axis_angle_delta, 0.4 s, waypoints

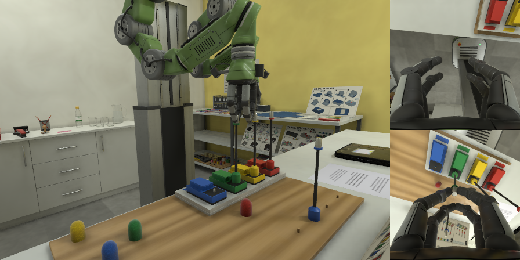R 401 -153 987, 0 0 -100, -26 97 0, 6, tips 18 -11 146, 18 10 146, -18 6 145, -18 -4 146. L 221 180 993, 0 0 -100, -4 -100 0, 49, tips 18 33 147, 18 -32 147, -18 -32 147, -18 32 147. Base. Camera 727 -676 1057, -68 71 -17, 72 69 -3

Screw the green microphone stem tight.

right position: -0.4 -1.6 0.0; rotation: 0.00 0.00 -1.00 54.6; gripper: 0.0; thumb: 0.0 2.0 -1.1; index: 0.0 -3.0 -1.8; middle: 0.0 -2.8 -1.8; ring: 0.0 2.9 -2.0
left position: 0.0 0.0 0.0; gripper: 5.0; thumb: 0.0 0.0 0.1; index: 0.0 0.0 0.0; middle: 0.0 0.0 0.0; ring: 0.0 0.0 0.0
base: 0.0 0.0 0.0
